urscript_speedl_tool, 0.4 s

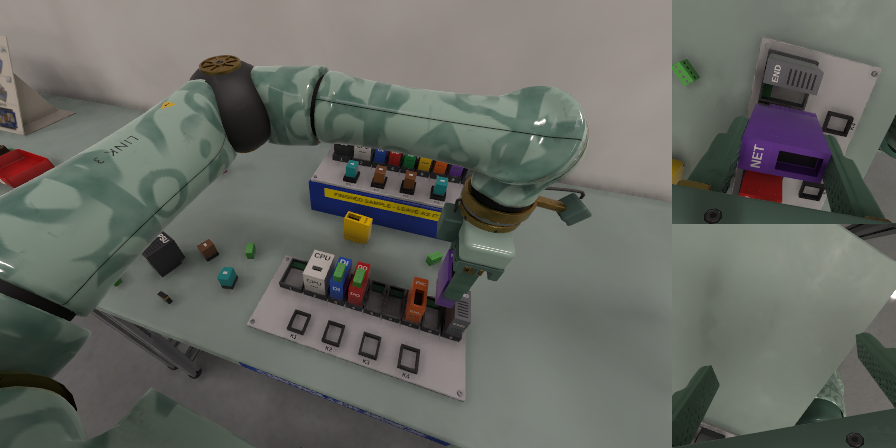R 572 230 88, 0 100 0, 40 0 -92, 110. L 170 334 218, 0 100 -1, -30 -1 -95, 56. Base. Head 22 47. Camera 481, 0 73 69, 100 0 0

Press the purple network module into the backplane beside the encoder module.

speedl(in_tool([0.000, 0.000, 0.000, 0.00, 0.00, 0.00]), a=5) # right
rq_move(0) # right
speedl(in_tool([0.006, 0.003, 0.008, 0.00, 0.00, 0.03]), a=5) # left
rq_move(149) # left
set_base([0.000, 0.000, 0.000])
set_head([0.00, 0.00])
